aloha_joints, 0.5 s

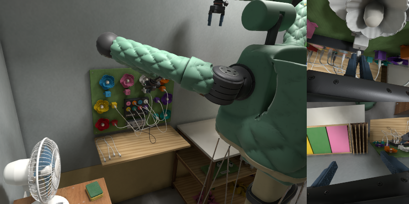R joints -18 135 40 101 -46 93 -144, 659 -338 883, 0 0 -100, 0 100 0, 110. L joints 106 35 -124 112 48 -52 -92, 830 97 379, 62 -10 -78, -17 -99 0, 10. Torso joints 902. Base. Camera -402 910 906, 76 -53 -38, -56 -83 5
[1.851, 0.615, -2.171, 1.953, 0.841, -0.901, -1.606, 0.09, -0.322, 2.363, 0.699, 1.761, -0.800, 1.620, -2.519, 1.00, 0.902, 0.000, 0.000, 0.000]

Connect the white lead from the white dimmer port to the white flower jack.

[1.844, 0.598, -2.167, 1.912, 0.853, -0.884, -1.626, 0.00, -0.327, 2.365, 0.699, 1.756, -0.800, 1.619, -2.521, 1.00, 0.902, 0.000, 0.000, 0.000]
